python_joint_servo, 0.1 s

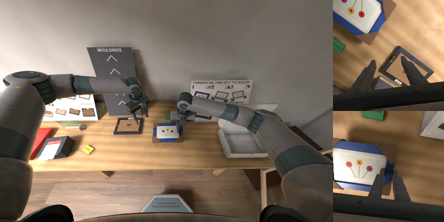R joints 61 27 -78 106 64 -96 74, 540 -90 70, 0 -1 -100, 2 -100 1, 22. L joints 87 33 -105 100 84 -73 -67, 602 163 112, 0 0 -100, -71 70 0, 70. Torso joints 849. Base. Head 0 48. Camera 136 0 712, 66 0 -75, 0 -100 0
right.servo_j([1.058, 0.469, -1.358, 1.848, 1.118, -1.668, 1.292])
right.gripper.move(0.022)
left.servo_j([1.510, 0.580, -1.840, 1.741, 1.461, -1.282, -1.163])
left.gripper.move(0.070)
torso.move(0.849)
base.move(0.000, 0.000, 0.000)
head.move(0.001, 0.839)

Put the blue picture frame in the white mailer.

right.servo_j([1.094, 0.529, -1.313, 1.955, 1.186, -1.726, 1.326])
right.gripper.move(0.010)
left.servo_j([1.510, 0.580, -1.840, 1.743, 1.460, -1.282, -1.161])
